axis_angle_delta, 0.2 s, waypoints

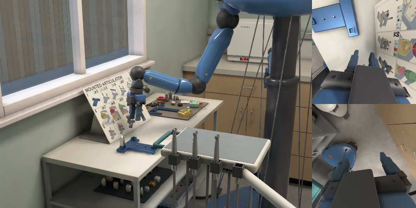R 319 -456 883, 0 0 -100, 0 -100 0, 94. L 239 677 905, -5 13 -99, 99 16 -3, 34. Base. Camera -1419 1698 1563, 79 -55 -29, -57 -82 -1

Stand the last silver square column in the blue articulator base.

right position: 0.0 0.0 0.0
left position: 3.6 -4.3 0.0; rotation: -0.12 -0.02 -0.99 6.0
base: 0.0 0.0 -0.1
